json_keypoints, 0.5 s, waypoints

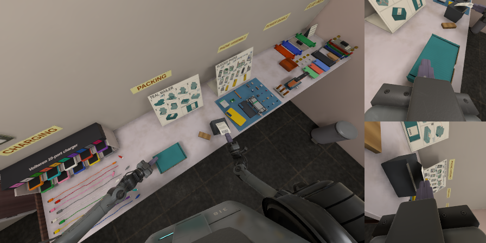R 321 -417 961, 99 -8 -9, 9 -1 100, 0. L 331 128 987, 41 -74 -53, -88 -48 0, 0. Base. Head -20 69. Camera 213 -19 1848, 34 -12 -93, -34 -94 0
{"right": {"points": [201.4, -407.8, 971.7, 319.6, -417.3, 951.0, 321.4, -417.4, 971.2]}, "left": {"points": [282.4, 217.5, 1050.0, 322.4, 123.3, 986.6, 340.0, 132.9, 986.5]}, "base": [0.0, 0.0, 0.000], "head": [-0.350, 1.200]}

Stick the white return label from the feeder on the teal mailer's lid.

{"right": {"points": [190.8, -349.2, 995.8, 309.4, -353.7, 975.3, 311.2, -353.7, 995.2]}, "left": {"points": [281.7, 217.4, 1049.7, 321.8, 123.2, 986.3, 339.3, 132.8, 986.2]}, "base": [0.1, 0.0, 0.000]}
